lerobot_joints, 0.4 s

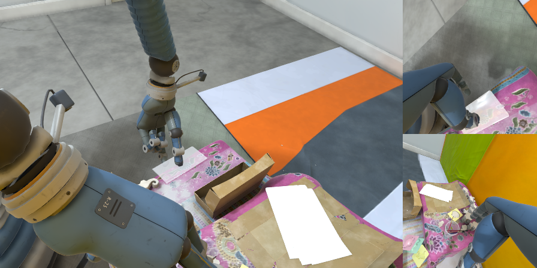R joints 115 -10 15 101 37 29 -27, 687 -81 250, 0 0 -100, 100 0 0, 154, tips 26 -17 196, 37 167 198, 7 168 200, -22 168 194. L joints 83 3 -18 76 74 -32 64, 578 366 -13, 40 -57 -71, 63 -39 67, 42, tips 26 -26 198, 27 -119 199, 11 -70 108, -18 -67 96. Torso joints 42. Camera 788 -278 741, -13 72 -69, 97 23 5
{"right_j1.pos": 115.1, "right_j2.pos": -9.8, "right_j3.pos": 15.1, "right_j4.pos": 101.5, "right_j5.pos": 36.6, "right_j6.pos": 29.0, "right_j7.pos": -26.7, "right_grip.pos": 100, "right_thumb_x.pos": 26.3, "right_thumb_y.pos": -17.3, "right_thumb_z.pos": 196.4, "right_index_x.pos": 37.1, "right_index_y.pos": 167.0, "right_index_z.pos": 198.5, "right_middle_x.pos": 7.0, "right_middle_y.pos": 167.9, "right_middle_z.pos": 199.6, "right_ring_x.pos": -22.1, "right_ring_y.pos": 168.4, "right_ring_z.pos": 193.7, "left_j1.pos": 83.0, "left_j2.pos": 3.3, "left_j3.pos": -17.5, "left_j4.pos": 76.4, "left_j5.pos": 73.9, "left_j6.pos": -32.0, "left_j7.pos": 64.1, "left_grip.pos": 28, "left_thumb_x.pos": 26.1, "left_thumb_y.pos": -26.3, "left_thumb_z.pos": 197.8, "left_index_x.pos": 27.3, "left_index_y.pos": -118.6, "left_index_z.pos": 199.1, "left_middle_x.pos": 11.1, "left_middle_y.pos": -70.4, "left_middle_z.pos": 108.0, "left_ring_x.pos": -18.3, "left_ring_y.pos": -66.6, "left_ring_z.pos": 96.0, "t1.pos": 42.4}

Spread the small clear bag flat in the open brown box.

{"right_j1.pos": 115.1, "right_j2.pos": -9.8, "right_j3.pos": 15.1, "right_j4.pos": 101.5, "right_j5.pos": 36.6, "right_j6.pos": 29.0, "right_j7.pos": -26.7, "right_grip.pos": 100, "right_thumb_x.pos": 26.3, "right_thumb_y.pos": -17.3, "right_thumb_z.pos": 196.4, "right_index_x.pos": 37.1, "right_index_y.pos": 167.0, "right_index_z.pos": 198.5, "right_middle_x.pos": 7.0, "right_middle_y.pos": 167.8, "right_middle_z.pos": 199.6, "right_ring_x.pos": -22.1, "right_ring_y.pos": 168.4, "right_ring_z.pos": 193.7, "left_j1.pos": 83.3, "left_j2.pos": 1.8, "left_j3.pos": -18.9, "left_j4.pos": 76.3, "left_j5.pos": 72.5, "left_j6.pos": -33.0, "left_j7.pos": 67.3, "left_grip.pos": 18, "left_thumb_x.pos": 27.1, "left_thumb_y.pos": -37.0, "left_thumb_z.pos": 196.9, "left_index_x.pos": 27.3, "left_index_y.pos": -110.9, "left_index_z.pos": 199.0, "left_middle_x.pos": 11.1, "left_middle_y.pos": -70.9, "left_middle_z.pos": 105.5, "left_ring_x.pos": -18.3, "left_ring_y.pos": -67.6, "left_ring_z.pos": 93.0, "t1.pos": 42.4}
